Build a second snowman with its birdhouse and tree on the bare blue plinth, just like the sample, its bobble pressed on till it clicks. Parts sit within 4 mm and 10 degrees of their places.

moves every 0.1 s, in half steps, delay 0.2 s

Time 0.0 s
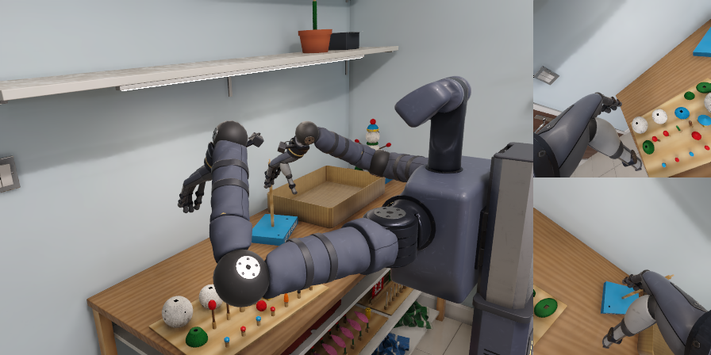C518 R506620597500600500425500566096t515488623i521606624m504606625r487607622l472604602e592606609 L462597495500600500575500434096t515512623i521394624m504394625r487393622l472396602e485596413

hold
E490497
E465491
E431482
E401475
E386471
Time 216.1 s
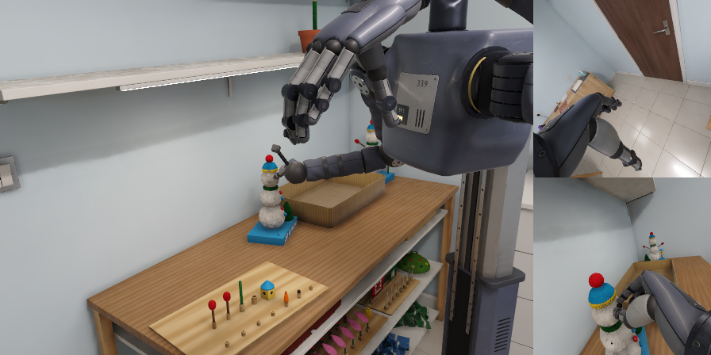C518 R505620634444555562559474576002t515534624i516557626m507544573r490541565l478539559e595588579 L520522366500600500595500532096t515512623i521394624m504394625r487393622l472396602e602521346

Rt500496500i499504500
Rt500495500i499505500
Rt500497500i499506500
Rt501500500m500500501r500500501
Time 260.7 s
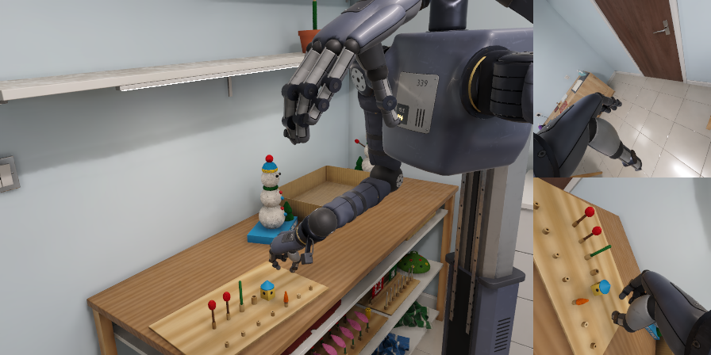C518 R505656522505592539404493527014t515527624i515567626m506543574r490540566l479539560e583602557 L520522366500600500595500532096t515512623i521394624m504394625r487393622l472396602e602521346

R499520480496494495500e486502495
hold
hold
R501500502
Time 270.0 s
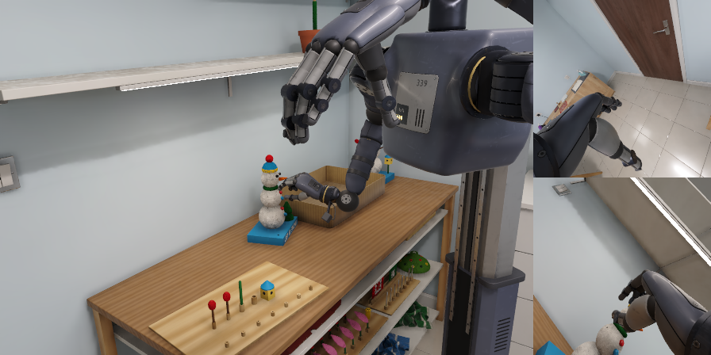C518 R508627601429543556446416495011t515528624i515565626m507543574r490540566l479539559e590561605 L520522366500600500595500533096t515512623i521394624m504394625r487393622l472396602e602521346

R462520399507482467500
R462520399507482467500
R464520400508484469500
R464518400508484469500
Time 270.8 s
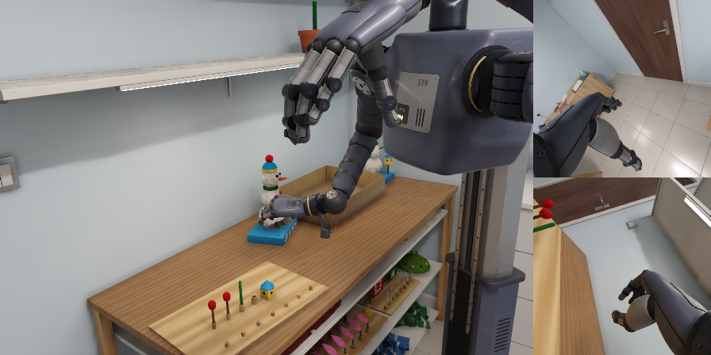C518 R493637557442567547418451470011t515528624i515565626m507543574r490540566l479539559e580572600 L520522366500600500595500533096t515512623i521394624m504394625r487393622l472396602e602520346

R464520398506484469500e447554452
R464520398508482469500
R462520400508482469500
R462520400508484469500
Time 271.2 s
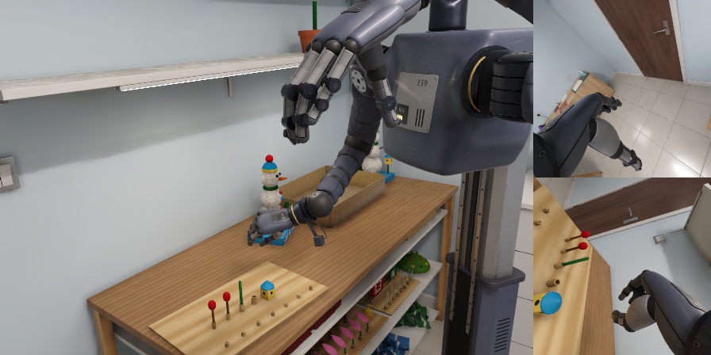C518 R485642535454576545414473458011t515528624i515565626m507543574r490540566l479539559e570583591 L520522366500600500595500533096t515512623i521394624m504394625r487393622l472396602e602521346

R463520402506484469500
R470524423506488476500
R480526451504492484500
R490518478500494492500
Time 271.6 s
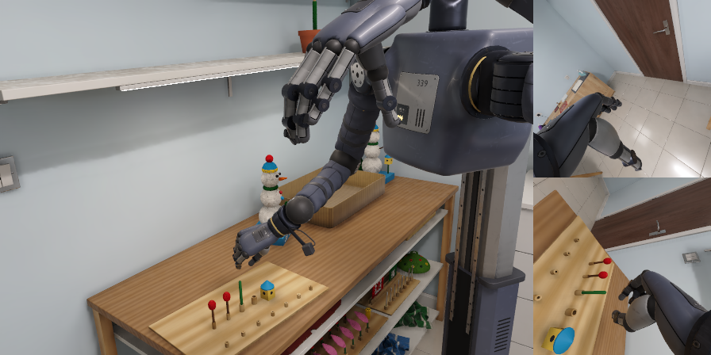C518 R478646514466583545416495447011t515528624i515565626m507543574r490540566l479539559e556594576 L520522366500600500595500533096t515512623i521394624m504394625r487393622l472396602e602521346

hold
hold
hold
hold
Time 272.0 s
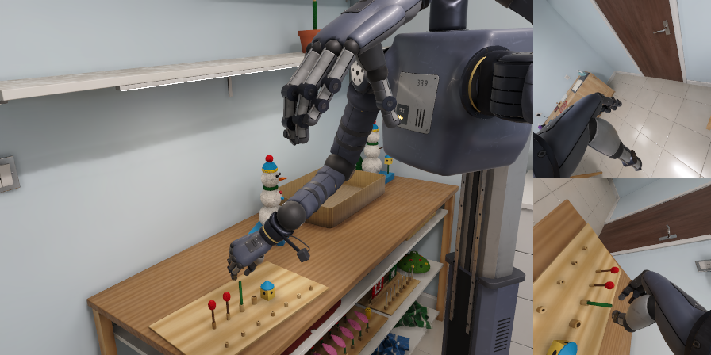C518 R476650510469584545417500444011t515528624i515565626m507543574r490540566l479539559e551596570 L520522366500600500595500532096t515512623i521394624m504394625r487393622l472396602e602521346

hold
hold
hold
hold
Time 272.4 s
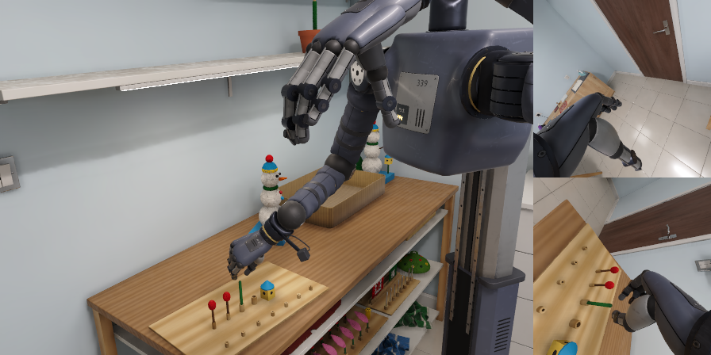C518 R476650510469584545417500444011t515528624i515565626m507543574r490540566l479539559e551596571 L520522366500600500595500532096t515512623i521394624m504394625r487393622l472396602e602521346

R499520502502502499500
R495540505t500504500i500495500
R495544505t500505500i500494500
R496536507i501494500e498500499
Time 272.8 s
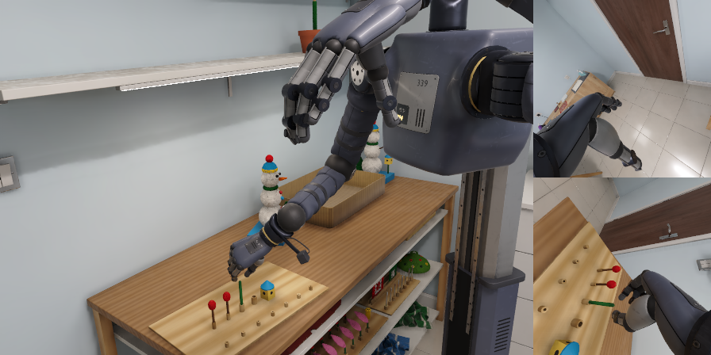C518 R476652510470584546417500445011t515528624i515565626m507543574r490540566l479539559e552596570 L520522366500600500595500533096t515512623i521394624m504394625r487393622l472396602e602521346

R499522504t500504500i501494500
Rt500504500i501494500
R500500500t500504500i501494500
Rt500504500
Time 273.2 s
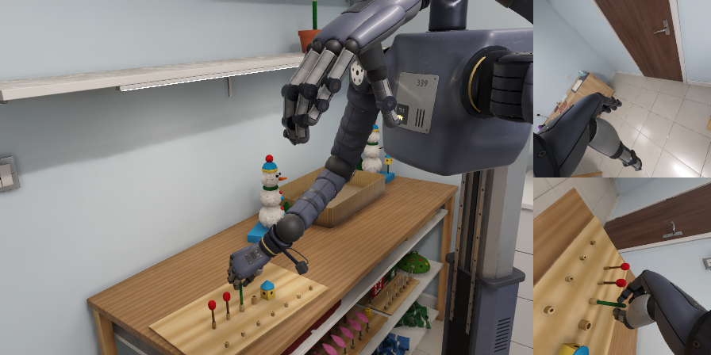C518 R475659511470584546417500445001t515534624i516557626m507543574r490540566l479539559e551597569 L520522366500600500595500532096t515512623i521394624m504394625r487393622l472396602e602521346

Rt500503499i500494498
Rt501508497i501490496m500500498r500500498l500500498
Rt501512496i502488495m500500497r500500497l501500497
Rm500500497r500500497
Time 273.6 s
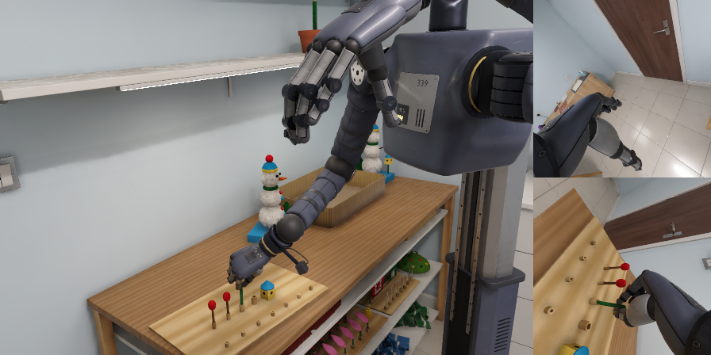C518 R475659511470584546417500445000t515535625i516554626m507543574r490540566l479539559e551597569 L520522366500600500595500532096t515512623i521394624m504394625r487393622l472396602e602521346

R500496500t501512496m500500497r500500497l501501497
R500478500m500500497r500500497
R501462504m500500497r500500497l500500498
R505460517500502500500m500500497r500500497l500500498
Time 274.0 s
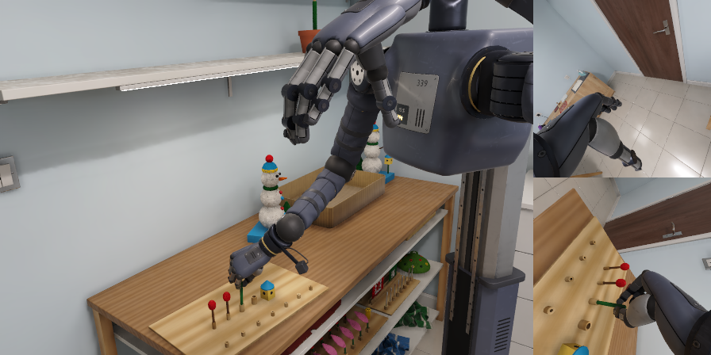C518 R475658511470584546417500445000t515536624i516553626m507543570r490540562l479540555e551597569 L520522366500600500595500533096t515512623i521394624m504394625r487393622l472396602e602521346

R508468535500506500500
R516480566500512500500m500500497r500501497l500501498
R523490591500516500500
R526494603500518500500
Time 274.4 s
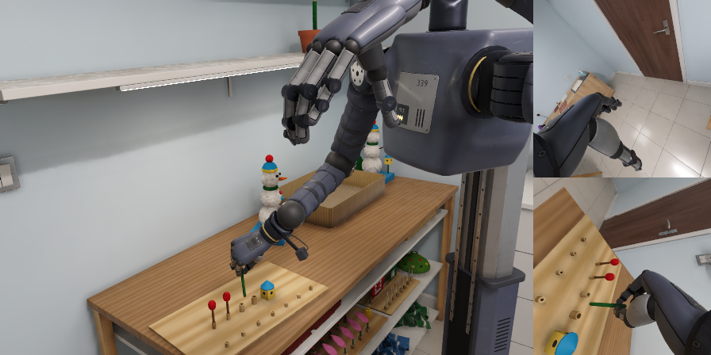C518 R476650516471584546415500447000t515536624i516554626m507543566r490540559l479540553e552595573 L520522366500600500595500532096t515512623i521394624m504394625r487393622l472396602e602521346

R527496605500518500500m500501498r499501499l500501499e526454565
R524496603502518499500
R524496603502518499500
R526496603500518500500t502510497m500501499r500502499
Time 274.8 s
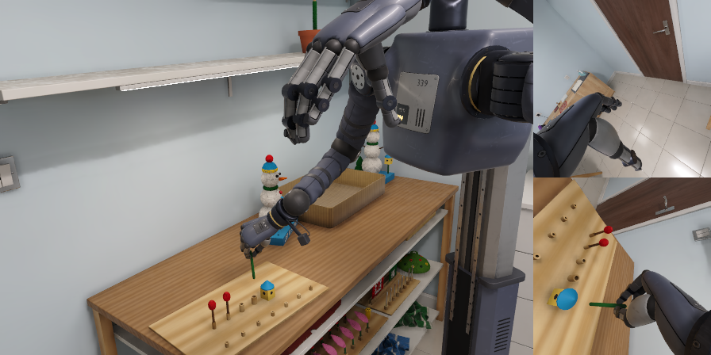C518 R482649539477584549409500459000t515536624i516554626m507544564r490541557l478541551e559587587 L520522366500600500595500532096t515512623i521394624m504394625r487393622l472396602e602521346

R527496605500518500500
R525494605502518499500
R525494605502520499500e514438544
R524496603500520500500e511436540
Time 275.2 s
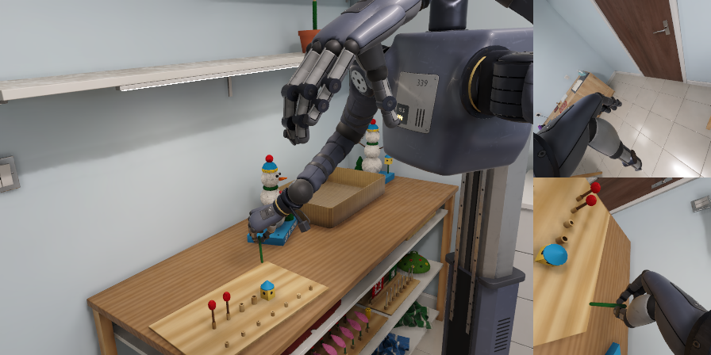C518 R488648561484584552404500471000t515536624i516554626m507545563r490543556l478541551e565575599 L520522366500600500595500532096t515512623i521394624m504394625r487393622l472396602e602520346

R524496603500518500500
R526496603502518499500
R527494605502518499500
R525494605502518499500
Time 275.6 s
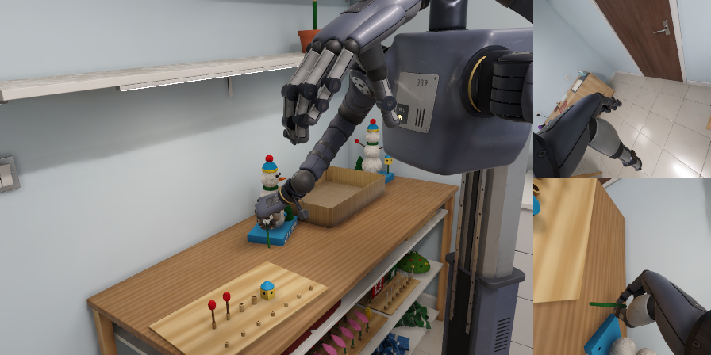C518 R493647584492584553401500484000t515536624i516554626m507545563r490543556l478541551e568561608 L520522366500600500595500532096t515512623i521394624m504394625r487393622l472396602e602520346

R525496605502518499500e513452517
R526496601500518500500e516460512
R522496596501518502500e531476506
R517510570502514499500e538512494
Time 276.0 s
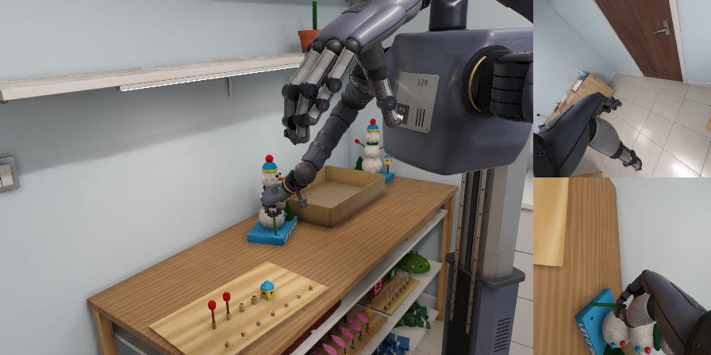C518 R499646606499584554400500498000t515536624i516554626m507545563r490543556l478541551e571549613 L520522366500600500595500532096t515512623i521394624m504394625r487393622l472396602e602520346

R511522539502508499500e526524491
R504518513
R501506504
hold
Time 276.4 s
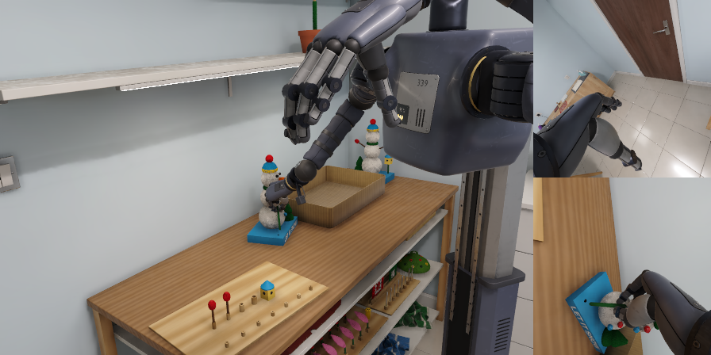C518 R503649619503584554400500506000t515536624i516554626m507545563r490543556l478541551e577549613 L520522366500600500595500533096t515512623i521394624m504394625r487393622l472396602e602521346

Rt503511497i502489496
hold
hold
hold
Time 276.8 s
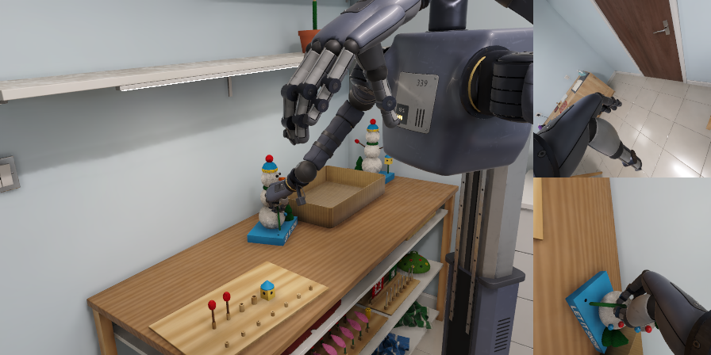C518 R503649619504584555400500506000t515536624i517554626m507545563r490543556l478541551e577549613 L520522366500600500595500532096t515512623i521394624m504394625r487393622l472396602e602521346

hold
R498506501501500502500
R498512501499500504500
R498514501499500504500
R499512498499500504500
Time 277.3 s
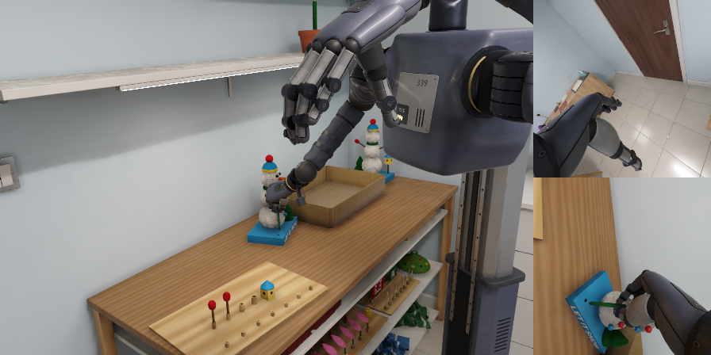C518 R502649619503584555400500506000t516536624i517554626m507545563r490543556l478541551e577550612 L520522366500600500595500532096t515512623i521394624m504394625r487393622l472396602e602521346

R499508498
hold
hold
hold
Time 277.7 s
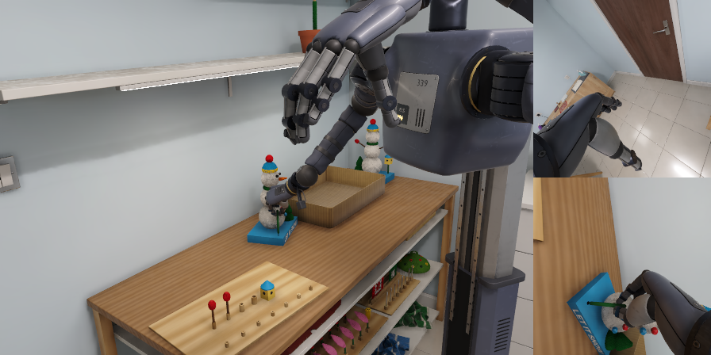C518 R502652619501584554400497506000t516536624i517554626m507545563r490543556l478541551e579554611 L520522366500600500595500532096t515512623i521394624m504394625r487393622l472396602e602521346

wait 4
R498502501
R498506501
R500508500
R502510499
R500510500
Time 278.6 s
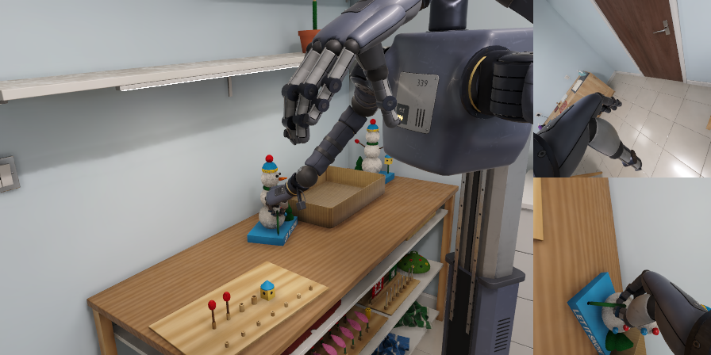C518 R502652619501584554400497506000t516536624i517554626m507545563r490543556l478541551e579554611 L520522366500600500595500532096t515512623i521394624m504394625r487393622l472396602e602521346

R500506500
hold
hold
R500508500
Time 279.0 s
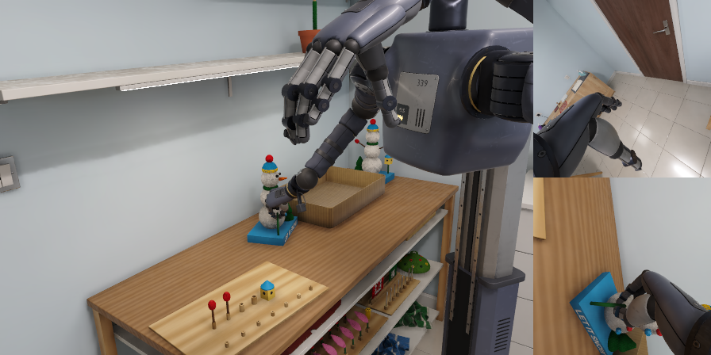C518 R502654619501584554400497506000t516536624i517554626m507545563r490543556l478541551e579556610 L520522366500600500595500532096t515512623i521394624m504394625r487393622l472396602e602521346

R500516500
R500518500
R500518500t502508497i501492497
R500512500t500503499i500497499
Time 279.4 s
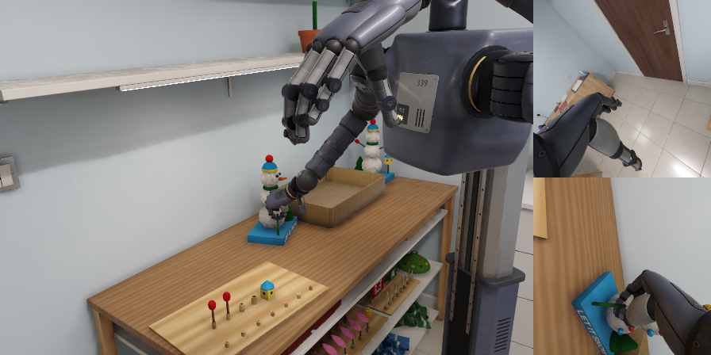C518 R502656619501584554400497506000t516536624i517554626m507545563r490543556l478541551e579558609 L520522366500600500595500532096t515512623i521394624m504394625r487393622l472396602e602521346

Rt500499500i500501500
Rt500498500i500502500
Rt500497500i500503500
Rt501496500i500504500
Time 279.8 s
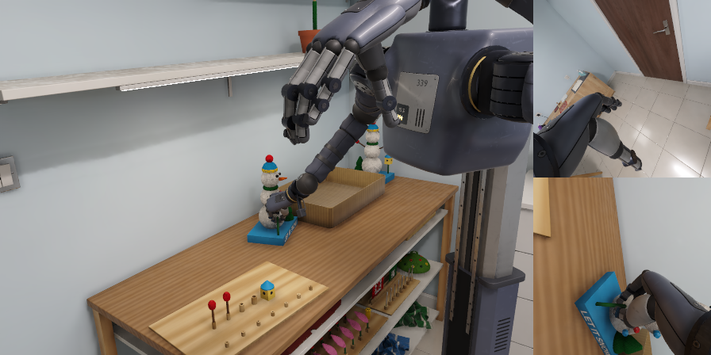C518 R502659619501584554400497506000t515535624i516555626m507545563r490543556l478541551e579560608 L520522366500600500595500532096t515512623i521394624m504394625r487393622l472396602e602521346

Rt500496500i499507500m500498504r500498504l500500503
Rt500499500m500499504r500499503l500499503
Rm500499507r500498506l501498506
Rm500500504r500499504
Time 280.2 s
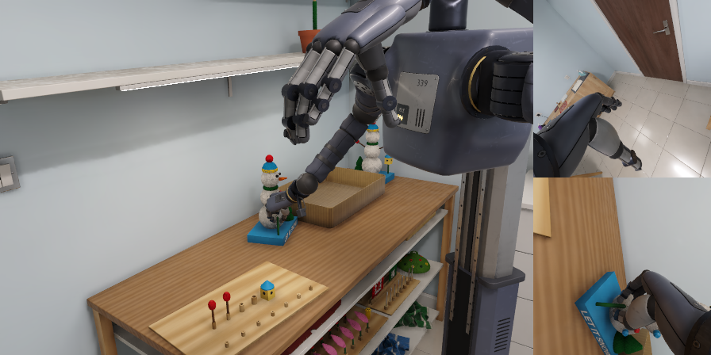C518 R502659619501584554400497506007t516531624i516560626m507545564r490543557l478541552e579560608 L520522366500600500595500532096t515512623i521394624m504394625r487393622l472396602e602521346

Rr500500504l500500503
R499496498m500500502r500500502l500500502
R499476490r500500502
R498456478t499496500i499503499m499500502e497464518
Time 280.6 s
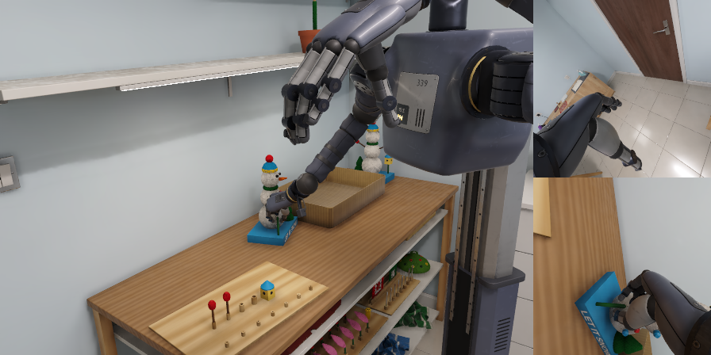C518 R502659619501584554400497506008t516531624i516563626m507544570r490541563l479540558e579560608 L520522366500600500595500532096t515512623i521394624m504394625r487393622l472396602e602521346

R497456457494506502500t499488500i499512499m499500502r500500502l500500501e495472514
R495472437487512504500t500483500i500516500m500500502r500499501e501496502
R492488419481516505500i500513500m500500502r500499501e503524489
R491502407477518506500e507542479
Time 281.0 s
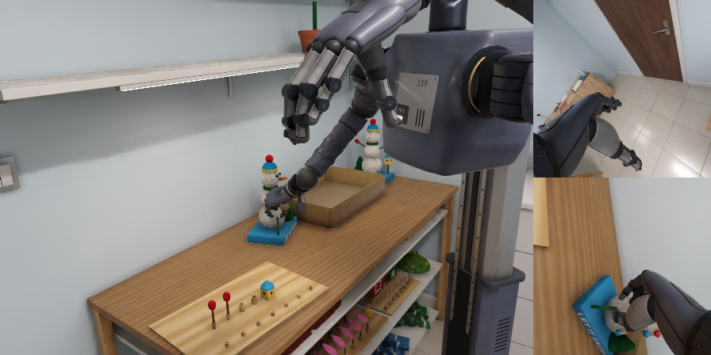C518 R502652614501585553400496508014t515526624i515567625m506544572r490541565l478539559e579555610 L520522366500600500595500533096t515512623i521394624m504394625r487393622l472396602e602521346

R490506403475520509500e507554471
R491508401475522509500e507558465
R491506401473522507500
R489506401473520507500
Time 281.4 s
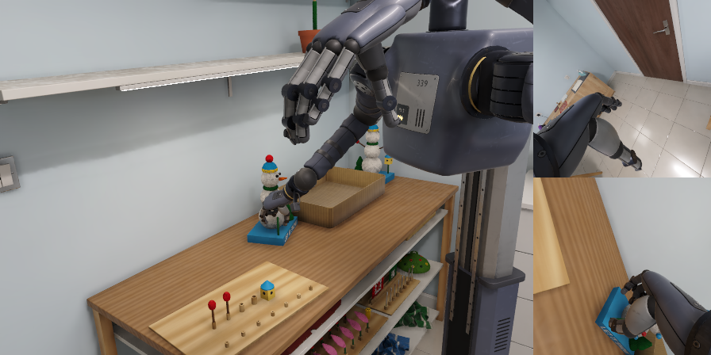C518 R500651595502592538403493522034t515514624i515580625m506544574r490540566l478539560e580563606 L520522366500600500595500533096t515512623i521394624m504394625r487393622l472396602e602521346

R490508403475520509500
R492508403476520511500
R492508403474520511500e509560442
R492508403474522511500e506556438
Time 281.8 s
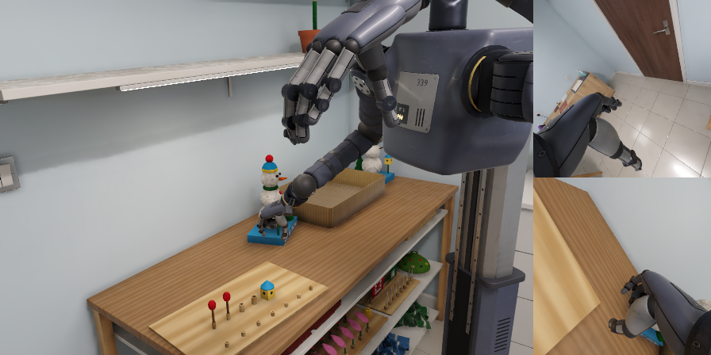C518 R498653573501598520408493538034t515513624i515580625m506544574r490540566l478539560e582576596 L520522366500600500595500532096t515512623i521394624m504394625r487393622l472396602e602520346

R492508403475522509500
R489508401475520509500
R490508403476520511500
R493508407476520511500
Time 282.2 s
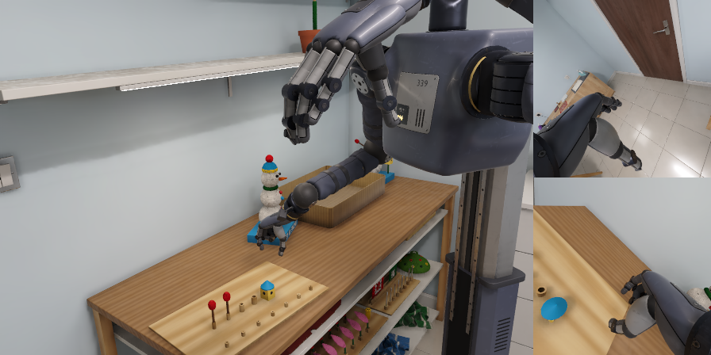C518 R496655551495600502416495554034t515513624i515580625m506544574r490540566l478539560e584589582 L520522366500600500595500533096t515512623i521394624m504394625r487393622l472396602e602521346

R495516429481516507500e503526443
R496522455489510505500
R497514480495504504500
hold
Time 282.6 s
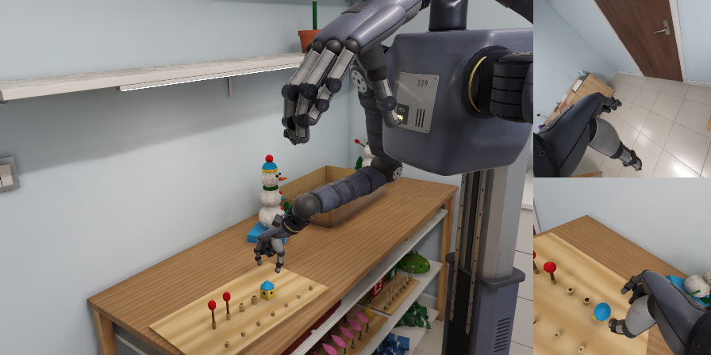C518 R494657531488598487424499565034t515513624i515580625m506544574r490540566l478539560e585598567 L520522366500600500595500532096t515512623i521394624m504394625r487393622l472396602e602520346

hold
R501500502
hold
hold
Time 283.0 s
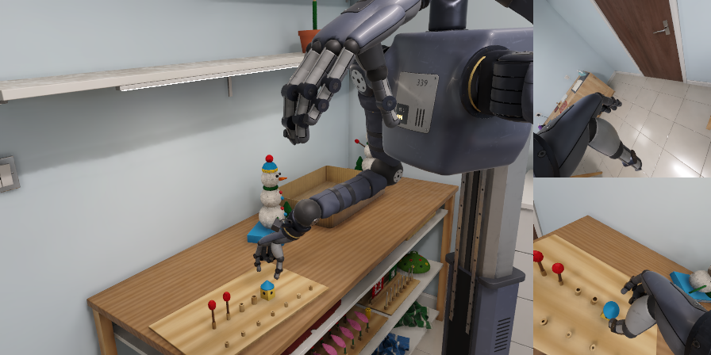C518 R493659528486598484426500567034t515513624i515580625m506544574r490540566l478539560e585599564 L520522366500600500595500532096t515512623i521394624m504394625r487393622l472396602e602520346

hold
hold
R500520500
R498540499
R497548497
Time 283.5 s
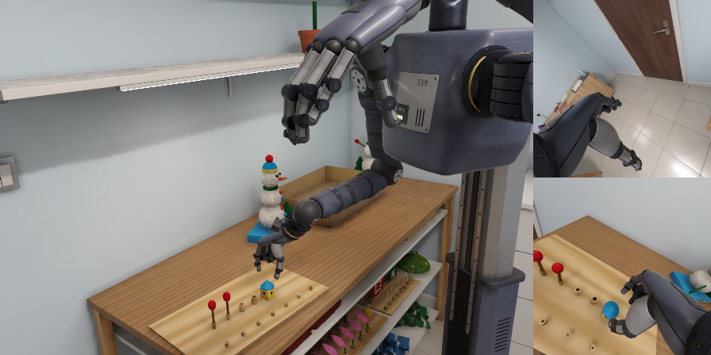C518 R493659529486598485425500567034t515513624i515580625m506544574r490540566l478539560e585599564 L520522366500600500595500533096t515512623i521394624m504394625r487393622l472396602e602520346

R497546497t500505500i500496500
R499542498t500513500i500488500
R499536498i500488500
R500522500t500504500i500496500
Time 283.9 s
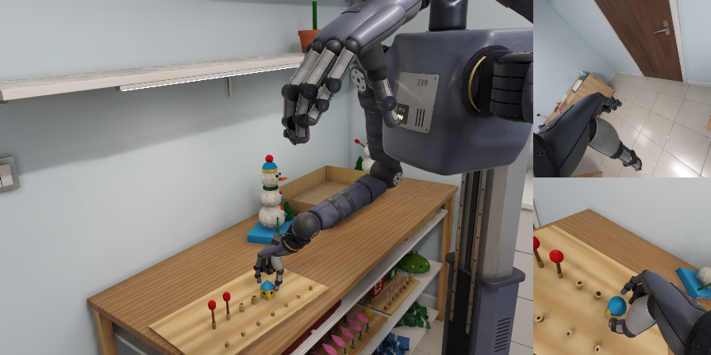C518 R493669528486598485425500567030t515516624i515578625m506544574r490540566l478539560e584600561 L520522366500600500595500533096t515512623i521394624m504394625r487393622l472396602e602520346

Rt501515496i502485496m500500498r500500498l501500498
Rt500501500i500498500m500500501r500501500l501500500
Rt500510497i501489497m500500499r500500499l500500499
R500500500t502520494i503479493m500500497r500500497l500500497
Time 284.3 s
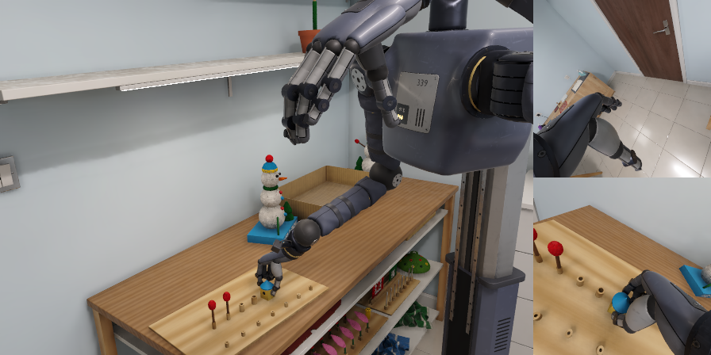C518 R492673528486598484425500567014t515527624i516568625m506544573r490540565l479539559e583601560 L520522366500600500595500532096t515512623i521394624m504394625r487393622l472396602e602520346

Rt502521493i503478492l501500497
Rt502520494i503479493m500500497r500500497
Rt502518495i503481495m500500497r500500497l501501498
Rt502517495i503482495m500500497l500500498
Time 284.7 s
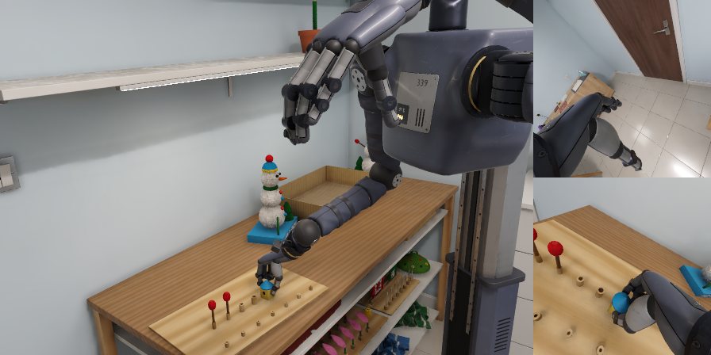C518 R492673528486598485425500567013t515528623i515567624m506544570r490540562l479539556e583601560 L520522366500600500595500532096t515512623i521394624m504394625r487393622l472396602e602520346

Rt502516495i502484495m500500497r500500497l500500498
R501498504499502498500t501512497i500487496m500500497r500501497l500500498
R504484522499508498500t501510498i500489497m500500497l500501498e504494515
R508468543500514500500t501510498i501490498m500500497l500501498e515490523
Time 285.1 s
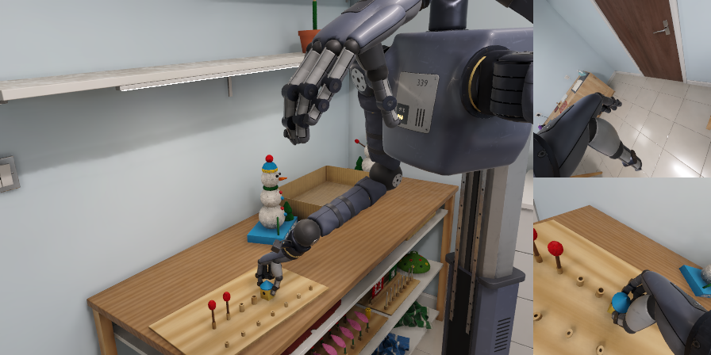C518 R493673528486598485426500567013t515527624i516567625m506544566r490540559l479540554e583601560 L520522366500600500595500532096t515512623i521394624m504394625r487393622l472396602e602520346

R514466567500524500500t501509498i502491498m500501498r499501499e525486524
R520472586500532500500t501508498i502492498l500501499
R520474596500534500500t501507498i501493498r500501499
R520474596500534500500t500506499r500501499
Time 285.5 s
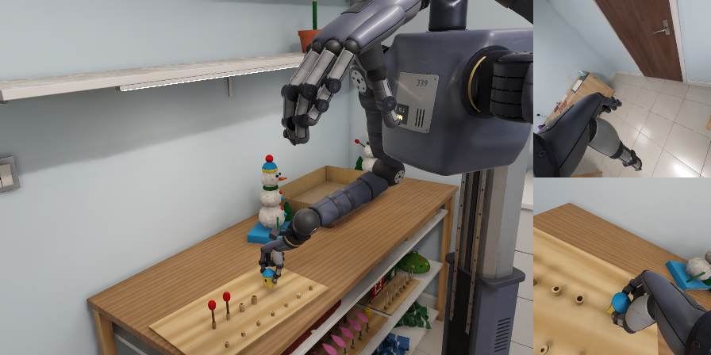C518 R495667539485598486435500576014t515527624i516567625m506544563r490541557l479541551e586599563 L520522366500600500595500532096t515512623i521394624m504394625r487393622l472396602e602521346

R518474597500534500500t500507498r500501499e524484518
R520476596502536499500t501510498i501490498e519486517
R520476596502536499500t501511497i501489497e515488517
R520474594500536500500t501513497i501488497e514490513
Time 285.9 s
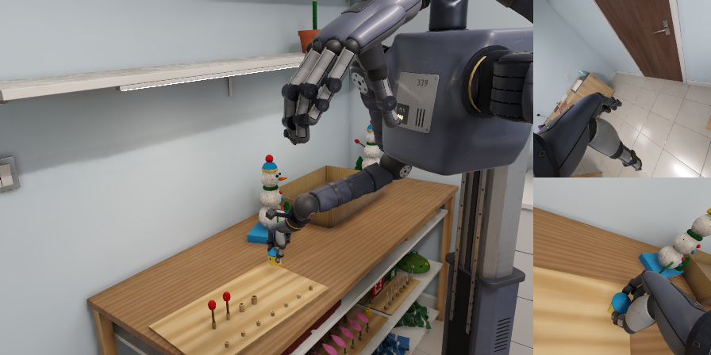C518 R499662560481598490457501590015t515526624i515567625m506545563r490542556l478542551e593595567 L520522366500600500595500532096t515512623i521394624m504394625r487393622l472396602e602520346

R520474596500536500500t501512497e510490512
R518474597502534499500t501511498e506490513
R518474597502534499500t501510498i502489498e501492512
R520474596502536499500i502490498e497494511
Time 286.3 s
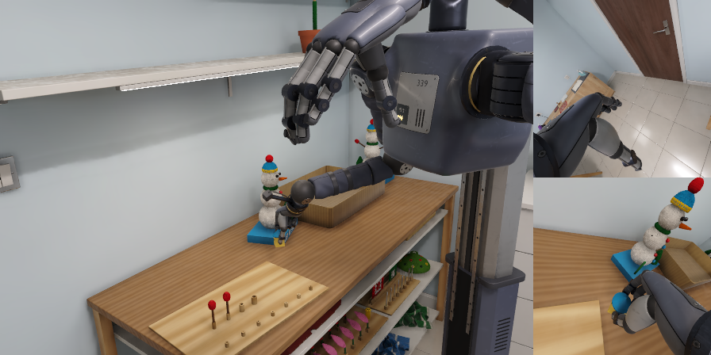C518 R503656581480598496483501598014t515527624i515567625m506545563r490543556l478542551e596593571 L520522366500600500595500532096t515512623i521394624m504394625r487393622l472396602e602521346

R520476596500536500500t501509498i502491498e493496512
R518476595500536500500t501507499i501492498e489496513
R518474595502534499500t500506499i500494498e483498515
R516476589502532499500t500505499i500495499m500500501r500500501l500500501e480498516
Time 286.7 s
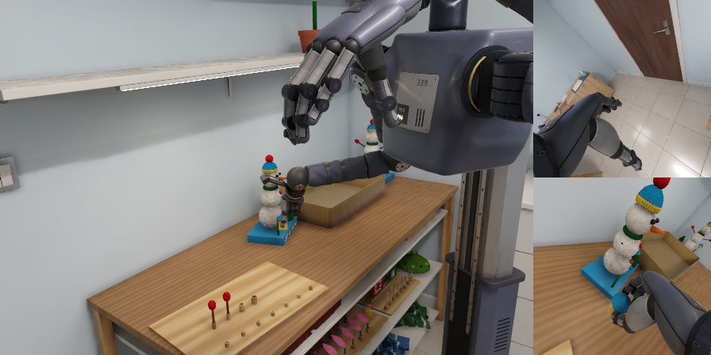C518 R507651602479598501509501600014t515526624i516567625m506545563r490543556l478542551e596591574 L520522366500600500595500532096t515512623i521394624m504394625r487393622l472396602e602520346

R504484567500526500500t500505499
R493494541500516500500t500506499m500500502r500500501
R491500519r500500501l501499501
R495500505501502498500t500504499
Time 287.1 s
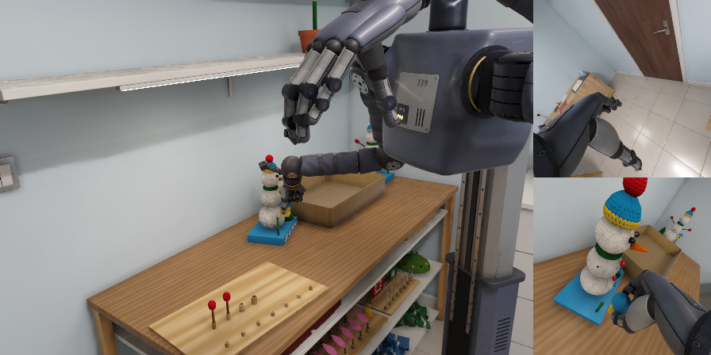C518 R509647619480598506530501595015t515526624i515567625m506545564r490542557l478542552e592591577 L520522366500600500595500532096t515512623i521394624m504394625r487393622l472396602e602520346

Ri501495499m500500501r500500501
Ri501496499m500500502l500500501
Rr500499502
Rt501505499i501495499l500500501
